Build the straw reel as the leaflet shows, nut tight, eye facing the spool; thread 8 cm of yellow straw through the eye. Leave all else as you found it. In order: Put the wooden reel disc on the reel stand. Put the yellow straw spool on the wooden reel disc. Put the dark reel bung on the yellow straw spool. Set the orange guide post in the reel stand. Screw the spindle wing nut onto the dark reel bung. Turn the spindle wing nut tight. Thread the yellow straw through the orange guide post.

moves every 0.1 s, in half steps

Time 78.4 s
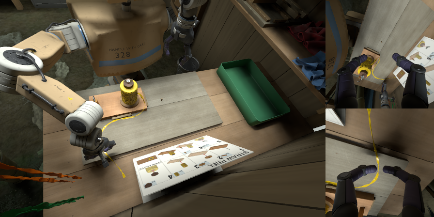C561 R464670286500600500417500444012t500486630i500514630e422583318 L532607374500600499576499435061t500539646i500462647e546544431

hold
R499504506496496498500
R498510508492492495500
R496520512488488491500
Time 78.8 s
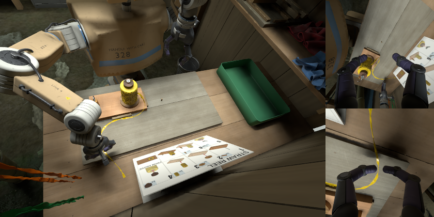C561 R463672286502600497419500441012t500486630i500514630e420583318 L532607374500600500576499435061t500539646i500462647e546544431

R496526517483486487500e443526491
R498530515484486486500e446538489
R498532513488490488500
R500530507494494494500
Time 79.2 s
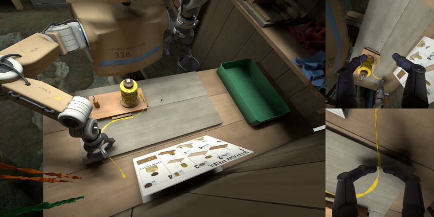C561 R463679288511599488424500435012t500486630i500514630e409589316 L532607374500600500576499435061t500539646i500462647e547544431

R500524504
R499516503
R499508503
hold
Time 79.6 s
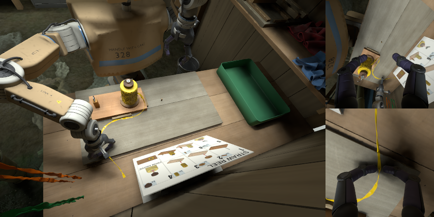C561 R463682288511599487425500434012t500486630i500514630e409591316 L532607374500600499576499435061t500539646i500462647e547544431

hold
hold
Rt500506500i500495500
hold
Ri500495500
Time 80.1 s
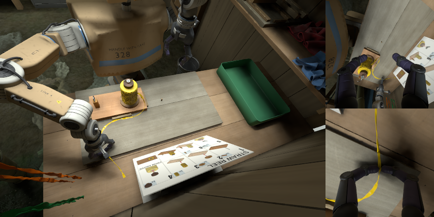C561 R463683288511599487425500434003t500491630i500510630e409592316 L532607374500600499576499435061t500539646i500462647e546544431

Rt500504500i500495500
Ri500495500
Rt500503500i500495500
Rt500504500i500495500
Rt500500499i500498499
